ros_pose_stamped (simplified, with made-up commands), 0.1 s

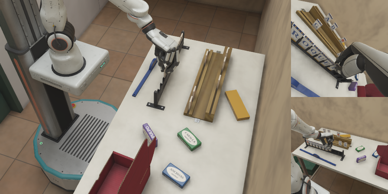R 527 137 110, 13 -34 -93, 99 14 9, 2, tips 21 54 176, 34 76 178, 9 77 178, -15 61 79, -31 60 72. Base. Camera 934 -836 1118, -31 58 -75, 89 45 -2
pose: {position: {x: 0.5274, y: 0.1369, z: 0.1096}, orientation: {x: 0.652, y: 0.735, z: -0.084, w: 0.165}}
gripper: {position: 0.0016}
thumb: {thumb_x: 0.0215, thumb_y: 0.0535, thumb_z: 0.1763}
index: {index_x: 0.0337, index_y: 0.0761, index_z: 0.1779}
middle: {middle_x: 0.0088, middle_y: 0.0768, middle_z: 0.1779}
ring: {ring_x: -0.0146, ring_y: 0.0611, ring_z: 0.0793}
little: {little_x: -0.0312, little_y: 0.0597, little_z: 0.0720}
base: {forward: 0.0000, left: 0.0000, turn_left: 0.000}

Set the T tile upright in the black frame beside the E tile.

pose: {position: {x: 0.5279, y: 0.1376, z: 0.1050}, orientation: {x: 0.652, y: 0.735, z: -0.083, w: 0.165}}
gripper: {position: 0.0000}
thumb: {thumb_x: 0.0234, thumb_y: 0.0674, thumb_z: 0.1714}
index: {index_x: 0.0316, index_y: 0.0688, index_z: 0.1757}
middle: {middle_x: 0.0083, middle_y: 0.0707, middle_z: 0.1752}
ring: {ring_x: -0.0150, ring_y: 0.0616, ring_z: 0.0790}
little: {little_x: -0.0303, little_y: 0.0592, little_z: 0.0727}
base: {forward: 0.0000, left: 0.0001, turn_left: 0.000}
